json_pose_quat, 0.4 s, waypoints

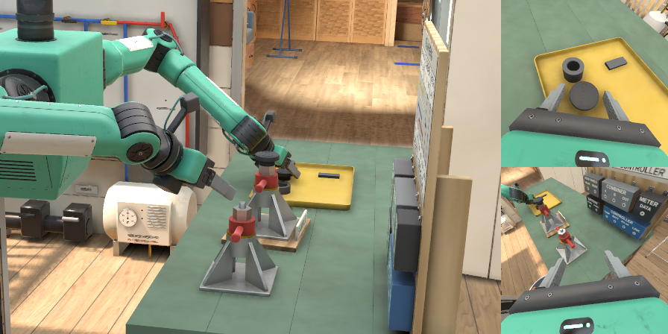R 446 -308 1135, 47 67 -58, 82 -57 0, 78. L 539 612 899, 44 63 -64, 81 -58 -1, 76. Camera 615 -1631 1559, -7 96 -28, 100 9 3
{"right": {"position": [0.446, -0.308, 1.135], "rotation": [0.213, -0.788, -0.411, -0.406], "gripper": 0.078}, "left": {"position": [0.539, 0.612, 0.899], "rotation": [0.197, -0.806, -0.412, -0.376], "gripper": 0.076}}

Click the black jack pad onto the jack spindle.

{"right": {"position": [0.445, -0.308, 1.135]}, "left": {"gripper": 0.043}}
